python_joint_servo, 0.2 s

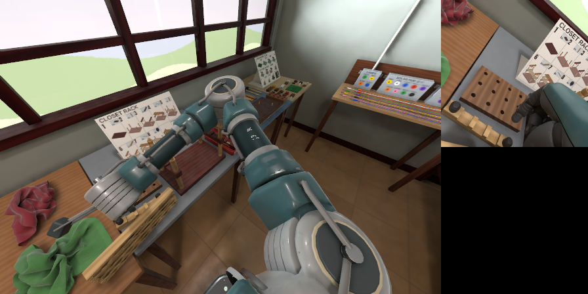R joints 99 28 -108 125 48 -82 104, 474 10 208, 5 0 -100, 100 -1 5, 26, tips 15 19 124, 15 75 125, 6 43 74, -10 40 66, -21 39 60. Torso joints 724. Base. Camera 114 -58 669, 53 -48 -70, -67 -74 0
arm.servo_j([1.720, 0.497, -1.881, 2.179, 0.837, -1.431, 1.820])
arm.gripper.move(0.026)
arm.move_thumb(0.015, 0.019, 0.124)
arm.move_index(0.015, 0.075, 0.125)
arm.move_middle(0.006, 0.043, 0.074)
arm.move_ring(-0.010, 0.040, 0.066)
arm.move_little(-0.021, 0.039, 0.060)
torso.move(0.724)
base.move(0.000, 0.000, 0.000)

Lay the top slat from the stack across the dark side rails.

arm.servo_j([1.671, 0.491, -1.935, 2.203, 0.724, -1.327, 1.762])
arm.gripper.move(0.025)
arm.move_middle(0.006, 0.044, 0.074)
